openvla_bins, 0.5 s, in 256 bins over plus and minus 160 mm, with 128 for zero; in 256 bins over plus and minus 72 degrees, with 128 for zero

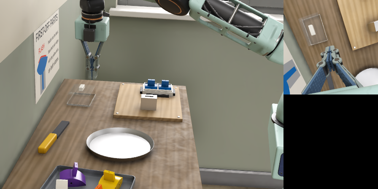R -156 -69 1505, -4 87 49, 99 10 -9, 0. Base. Camera 1427, 5 -93 -36

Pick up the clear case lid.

111 119 157 140 129 126 101 128 128 128
